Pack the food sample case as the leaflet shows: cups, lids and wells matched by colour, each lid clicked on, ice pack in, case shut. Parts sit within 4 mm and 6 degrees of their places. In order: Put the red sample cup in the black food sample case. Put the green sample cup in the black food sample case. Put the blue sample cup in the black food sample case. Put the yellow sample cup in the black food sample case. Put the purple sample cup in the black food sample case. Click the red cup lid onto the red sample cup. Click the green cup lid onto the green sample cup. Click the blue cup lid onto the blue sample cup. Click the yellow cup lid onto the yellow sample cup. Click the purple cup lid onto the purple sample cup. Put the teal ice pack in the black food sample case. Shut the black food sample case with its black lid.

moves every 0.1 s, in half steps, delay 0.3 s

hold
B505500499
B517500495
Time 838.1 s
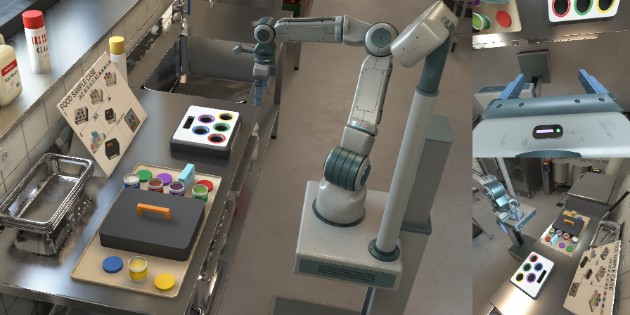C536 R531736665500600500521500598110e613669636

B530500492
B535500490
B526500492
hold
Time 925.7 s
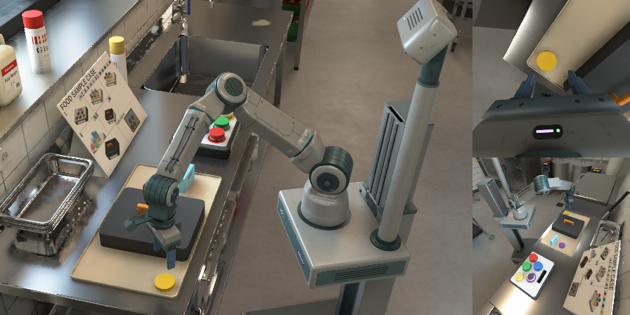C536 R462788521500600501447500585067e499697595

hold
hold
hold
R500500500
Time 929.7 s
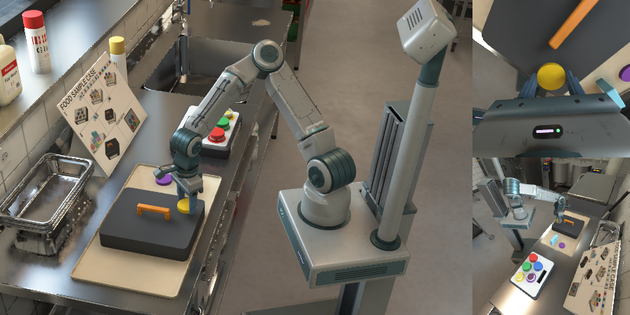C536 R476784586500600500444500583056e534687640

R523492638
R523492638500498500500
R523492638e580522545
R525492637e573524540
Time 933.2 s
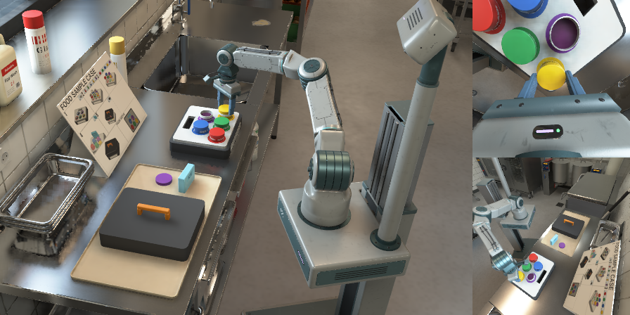C536 R503786723500600500439500579056e574718672

hold
R501508498
R501518498
R500522500
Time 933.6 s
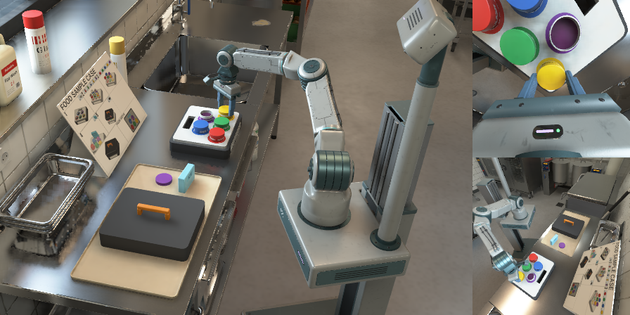C536 R503787723500600500439500579056e574718672

R499522502
R499524502
R499520502
R499510502
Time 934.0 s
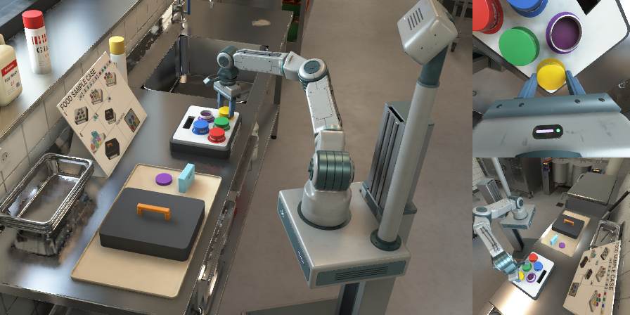C536 R503788723500600500439499579056e574719673

R500500500
R500498500
hold
hold
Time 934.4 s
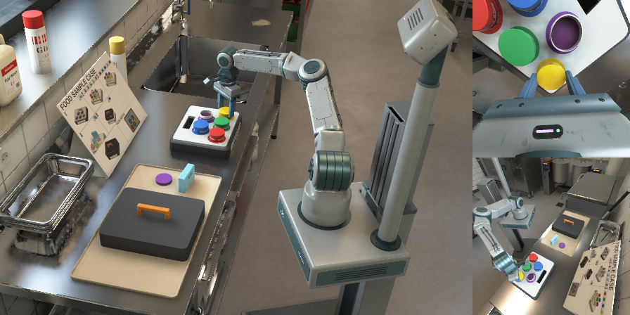C536 R503788723500600500439500579056e574719672

hold
hold
R497496500
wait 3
R499498502500500500511
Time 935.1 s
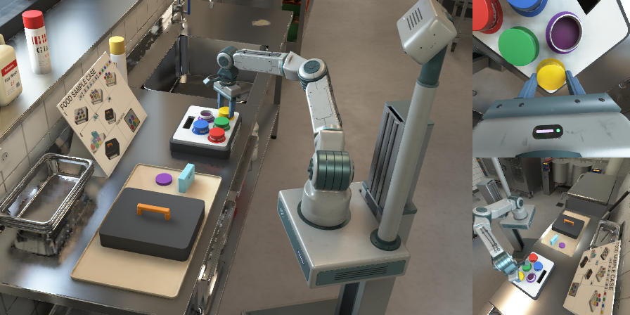C536 R503788723500600500439500579056e574718672

hold
R500500500
hold
R500488497
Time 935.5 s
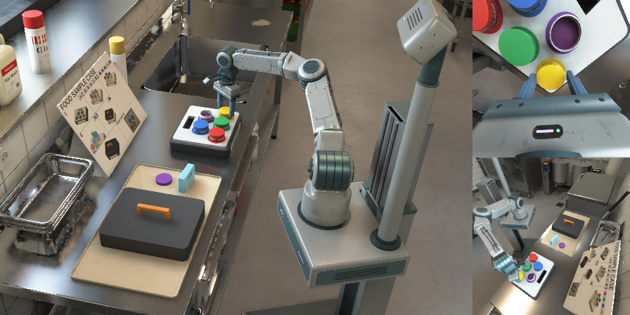C536 R503788724500600500439500579067e573718672

R497466495
R488444474
R470436445500498500500
R452450414
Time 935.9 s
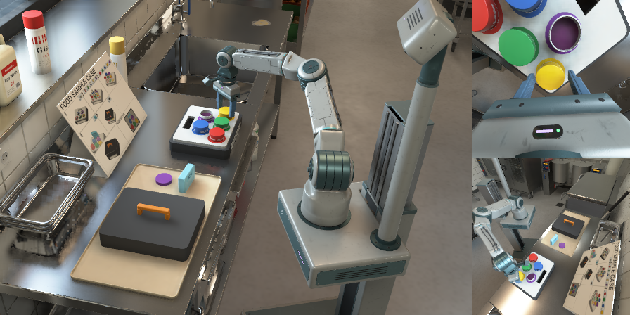C536 R502786723500600500439500579067e574717672

R440480394500496500500
R436508385
R435520384500496500500
R435522384
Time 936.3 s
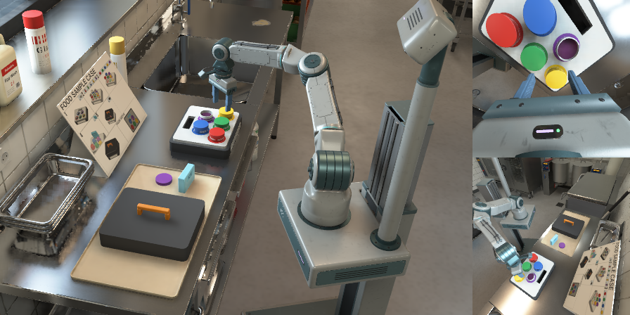C536 R495776711500600500438500579067e572709669

R435524384499496502500
R436524385
R436524385498496499500
R435522384
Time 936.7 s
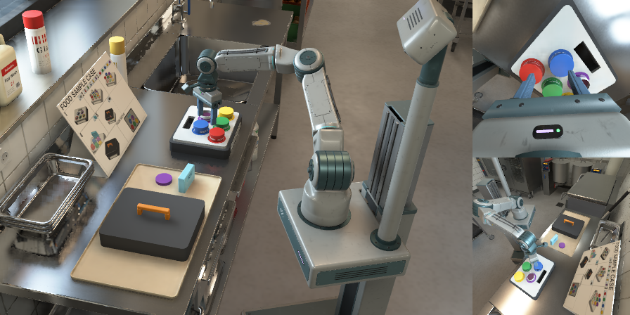C536 R482780688500600501437500577067e565706667

R435524384500496500500
R436524385
R436524385499496502500
R440526391
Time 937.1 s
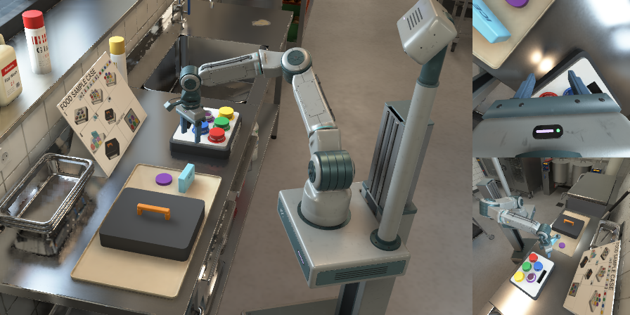C536 R469784665501600500435500576067e552705663

R445530400
R459532424500498500500
R474534456e464526491
R488528483
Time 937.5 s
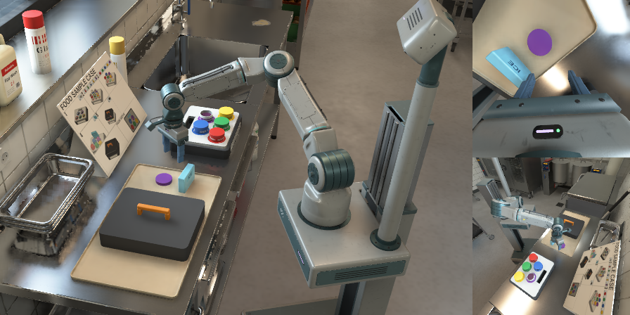C536 R456790643500600500433500574067e537708658

hold
hold
hold
hold
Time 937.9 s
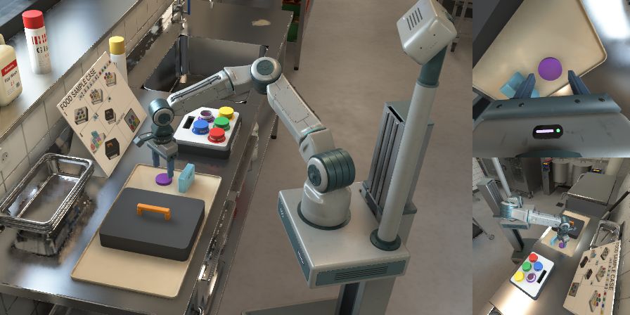C536 R451796635500600500433500574067e532711656

R500500500
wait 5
R501502498
hold
hold
hold
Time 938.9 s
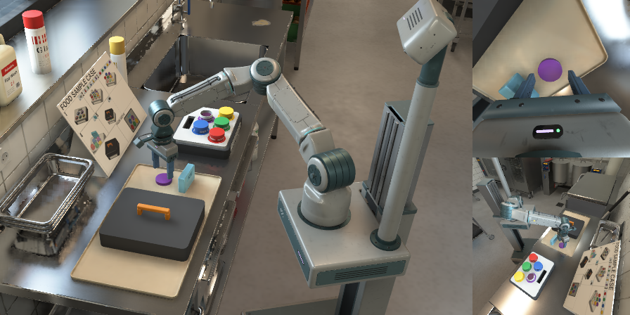C536 R451796635500600500433500574067e532711657

R501516498
R503534497
R503542497
R500534500
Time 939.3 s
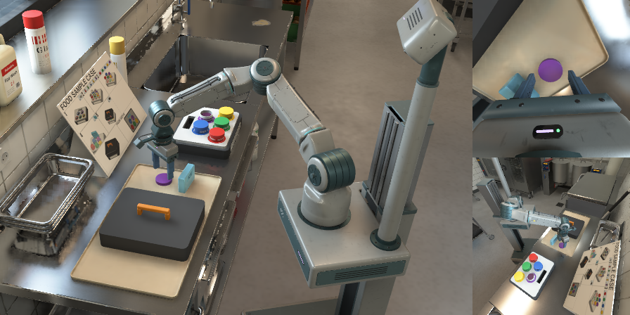C536 R451797635500600501433500574067e532712657

R500518500
hold
hold
hold
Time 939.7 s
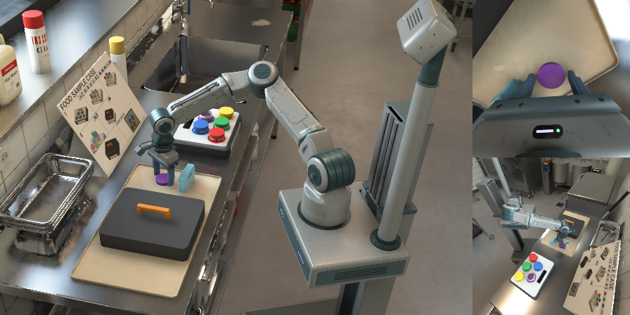C536 R451804635500600500432500574067e531715657

R500500500500500500460
R500500500500500500460
R500500500500500500460
R500500500500500500490
R502498501500500500490
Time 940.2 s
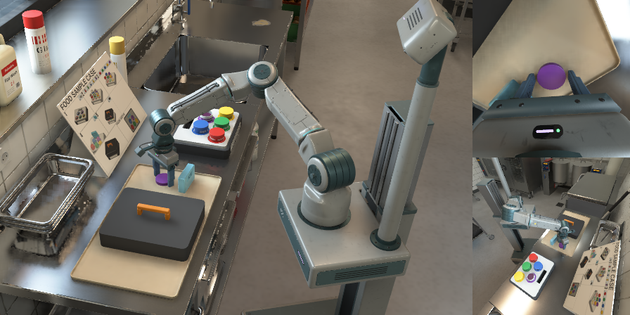C536 R451804635500600500433500574056e531715657

R505480512500500500490
R511462527500498500500
R521450556500496500500
R529452581500494500500
R537458600500494500500
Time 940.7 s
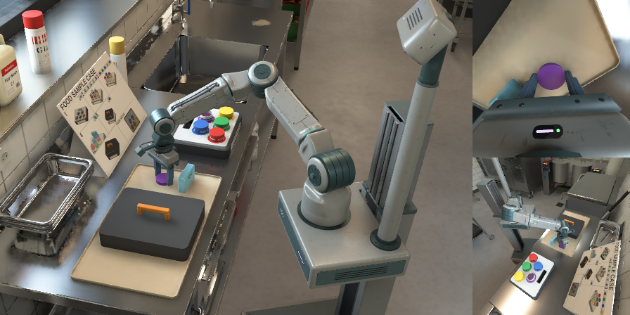C536 R452801636500600501433500574056e533713658

R537464603500494500500
R539468604500494500500
R539470604500494500500
R539470604500494500500
